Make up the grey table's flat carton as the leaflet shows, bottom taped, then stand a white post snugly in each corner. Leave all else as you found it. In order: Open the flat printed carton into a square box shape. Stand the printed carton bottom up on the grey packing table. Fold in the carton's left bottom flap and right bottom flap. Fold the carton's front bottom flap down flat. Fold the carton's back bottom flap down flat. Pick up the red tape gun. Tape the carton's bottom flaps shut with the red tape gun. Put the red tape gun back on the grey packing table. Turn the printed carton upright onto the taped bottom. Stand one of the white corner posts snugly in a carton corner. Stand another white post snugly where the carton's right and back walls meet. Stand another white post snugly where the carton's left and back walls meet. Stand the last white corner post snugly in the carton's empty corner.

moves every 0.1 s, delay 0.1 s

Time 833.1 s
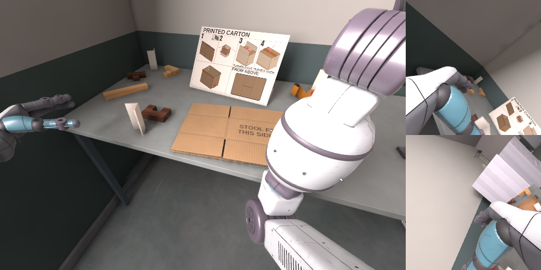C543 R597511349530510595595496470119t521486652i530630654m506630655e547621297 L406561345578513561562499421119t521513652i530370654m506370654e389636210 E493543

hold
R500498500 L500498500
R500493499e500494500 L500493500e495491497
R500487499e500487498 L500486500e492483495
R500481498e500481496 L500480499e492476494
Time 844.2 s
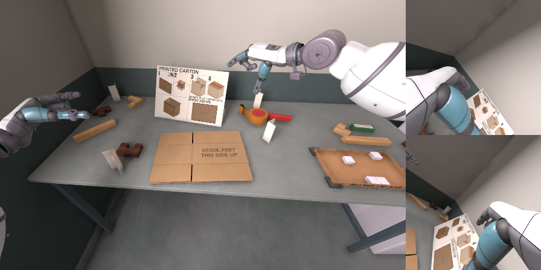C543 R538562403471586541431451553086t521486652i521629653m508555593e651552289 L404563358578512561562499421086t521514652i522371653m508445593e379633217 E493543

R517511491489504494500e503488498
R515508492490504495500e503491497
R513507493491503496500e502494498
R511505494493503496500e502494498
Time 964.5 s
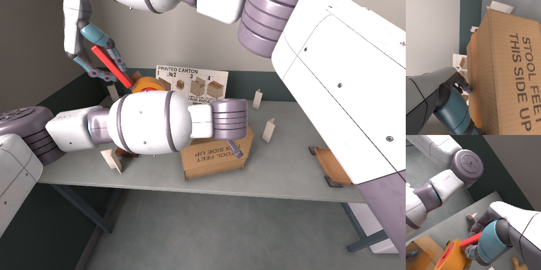C543 R436543370550584520422554467015t523539653i530575654m506574653e530504335 L492590368432565535455502411066t520500653i521381655m509446593e403559318 E493543

Le495468502
Rt502537485m500489496 L496512502i502505501
Li502506501
hold
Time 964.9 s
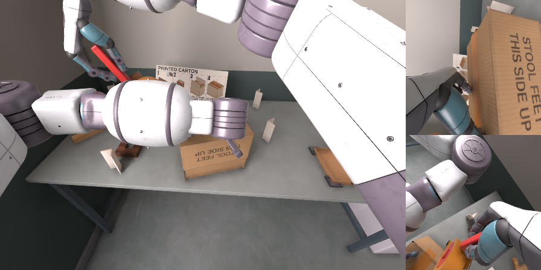C543 R436543370550584520422554467015t524539653i530575654m506574653e530504335 L492589368432565535455502411066t520500653i521381655m509446593e402545320 E493543

hold
R500479502e495487495 L496502502t507495501i501504500
R502460504499502499500e493478491 L494493501t503494500i500506500
R510458509499506500500e501479492 L488483500t501491500i500508500
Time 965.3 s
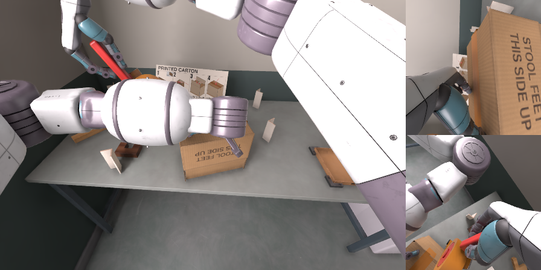C543 R436538370550584520422553467016t523539654i530575654m506574653e530502334 L491589368433565535455501411062t521498654i522384655m509446593e402545319 E493543

R520474514499510501500e511488498 L483475496t499491500i499509500
R531489522498514502500e523498503 L476473493500499499500t499491500i500510500
R536492528498517502500e528499503 L472471495499497498500t499492500i500510500
R539500530498519502500e531504505 L476483496495494495500t500496500i501506500m500500499
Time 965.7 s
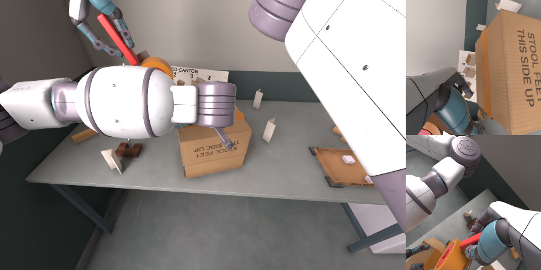C543 R446528377549586509416550479016t523539654i530575654m506573653e534497333 L483579367434566535456504410045t522486654i521396655m509446593e395540316 E493543

R538502529498519502500e531505504 L484492499493492492500t501480497i502521498m500500496
R538500528498519503500e532503503 L491496502492490490500t500501500i500501500m500499500e494497498
R539501528498519503500e531505503 L494502501490489489500t500503500i499497500m500500501e495491499
R539496528499518503500e530502501 L495497502490488488500e494482497
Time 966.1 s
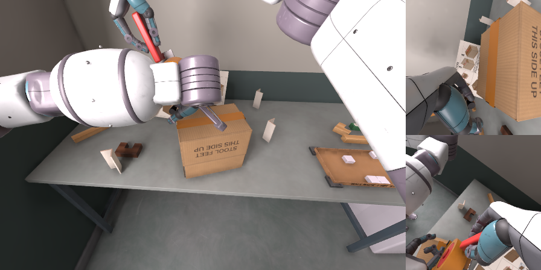C543 R462529387545589493411546501015t524539654i530575654m506573653e548499335 L477576365439577520467499406031t522478653i522407655m508445591e388538312 E493543

R540499527499518503500e529503501 L494498501490487488500t500502500m500500501e494483496
R539501527499518503500e528504500 L493500501490488488500e493485495
R538499528499518503500e527503499 L493500502490488488500e492487495
R538499528499518503500e526503499 L493501502490488488500e492496496
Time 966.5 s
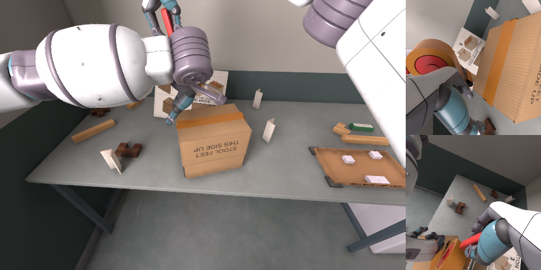C543 R477528399536591481412540525015t524538654i530575654m506573653e560500336 L475576365452587499482489402038t522482653i521402655m508445593e386531311 E493543

R538499527499519503500e526503498 L494501502491489488500e497501498
R539498527500519503500e526502497 L493501501491489488500e493510496
R539498526500518504500e524501496 L493501501490489488500
R539498526501518504500e523503497 L493502501490489488500
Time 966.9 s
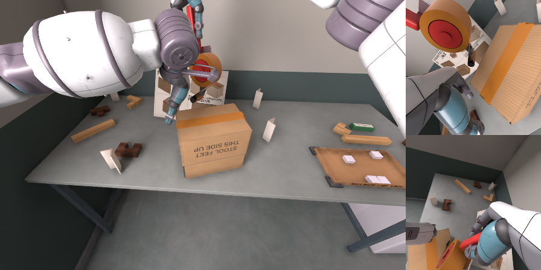C543 R493528410525593472420536548015t524538654i530575654m506573653e571502335 L473576365469593480496478403038t522482653i521402655m508445593e382531308 E493543

R538499526501518503500e523503496 L493502501490489489500e495508497
R539498526501518503500e522501496 L492501501491488489500e491511494
R539499526501519504500e521502496 L493503500491488489500e491514494
R539499526501519504500m501489495e520502495 L492503500490489488500e495510496
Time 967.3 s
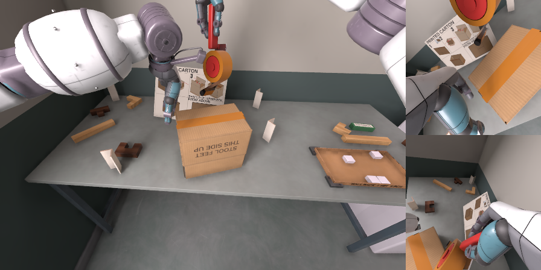C543 R509528421511594468433531568015t523538654i530575654m506573653e581503333 L471577364489592463507464407038t522482653i521402655m508445593e379536306 E493543

R539500526502518503500e518502495 L492502501490489488500e491513493
R539500526502518503500e517502495 L492502501490489488500e490514492
R539502525502518503500e515503496 L493504500490489489500
R539502525503518503500e515502496 L493503500491488489500
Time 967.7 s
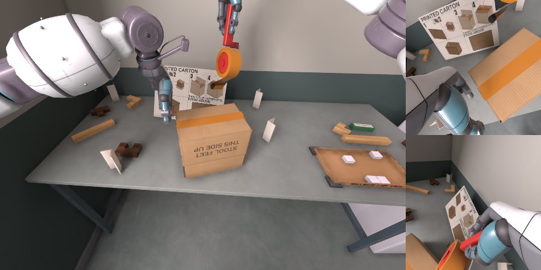C543 R525529432497595470452525584015t523538654i530575654m506573653e588504331 L469578364512586450513449415038t522482653i521402655m508445593e375542303 E493543

R539504525503519503500e515502495 L492503500491488489500
R538508524503519503500e514506497 L492505499490489488500
R538506524503519503500e513503496 L492501500490489488500
R538510524503518502500e511505496 L492504499490488488500
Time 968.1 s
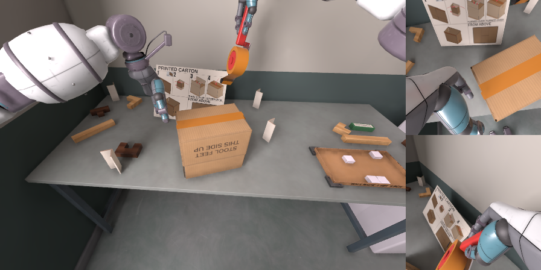C543 R540531443485596476476520595015t523538654i530575654m506573653e595506330 L467579364534575443517435426038t522482653i521402655m508445593e371547299 E493543

R538514524504518502500e512508498 L493505498490488489500
R535513523504517502500e511508497 L493502500491489489500
R533518521503516502500e510510498 L493504499490489488500
R529526518503514501500e510512499 L493506498490489488500
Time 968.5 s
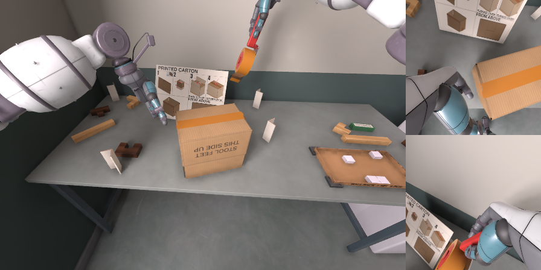C543 R557538455476596487503514599015t523538654i530575654m506573653e600510329 L465580364557557441516421440038t522482653i521402655m508445593e366555293 E493543

R523529516503512501500e511513497 L492507499490489489500
R517535512502510501500e510517499 L494516498488491490500
R514538509501507501500e509517499 L495525499486493492500
R510543506501505501500e510521500 L496540499484497494500
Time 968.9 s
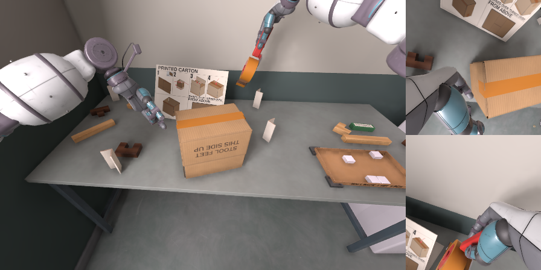C543 R565550460474596493517511598015t523538654i530575654m506573653e603514328 L463583363571540442512412454038t522482653i521402655m508445593e363559289 E493543

R506548504e511523497 L497545500484499495500
R503554502e509525499 L498533500489500497500
R501552501e507522499 L500511501
R499553498e506523498 L500500499
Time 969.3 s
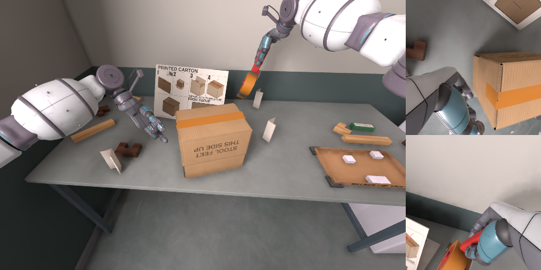C543 R568571461473596495520511597015t523538654i530575654m506573653e607523327 L462597363574524437507404471038t522482653i521402655m508445593e366568288 E493543

R500549498e504523499
R500531499e502515499
R500511500e501506499
Re500500500
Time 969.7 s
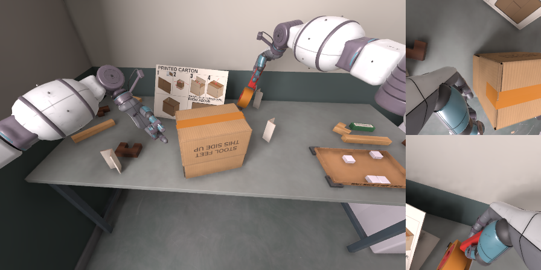C543 R567588461473596495520511597015t523538654i530575654m506573653e609531327 L462597363574525437507405471038t522482653i521402655m508445593e366568289 E493543

hold
R500498499500501501500
hold
Rt503537485m500509499
